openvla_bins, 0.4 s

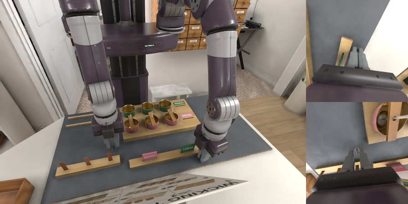R -145 147 565, -1 79 61, 98 -12 17, 21. L 175 188 545, -2 78 62, 40 58 -71, 6. Base. Camera 513, 1 -79 -62

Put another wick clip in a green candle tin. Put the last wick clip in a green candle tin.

128 138 135 128 129 129 57 128 128 128 128 128 128 13 128 128 128
